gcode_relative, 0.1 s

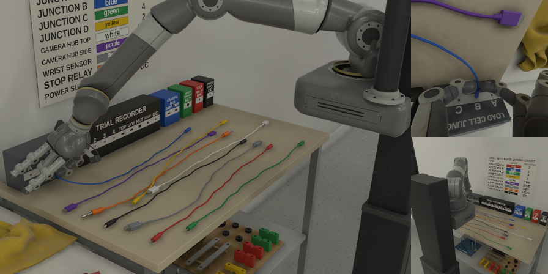R 721 454 44, 41 22 -89, -6 98 21, 9, tips 0 -17 158, 30 123 158, 0 15 160, -30 125 157. Base. Camera -388 1323 761, 52 -76 -40, -82 -58 3

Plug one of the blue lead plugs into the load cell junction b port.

G91 G1 X0.0 Y0.0 Z0.0 A0.0 B0.0 C0.0 S0.7
M100 (thumb) 0.0 1.2 0.1
M100 (middle) 0.0 -1.9 0.1
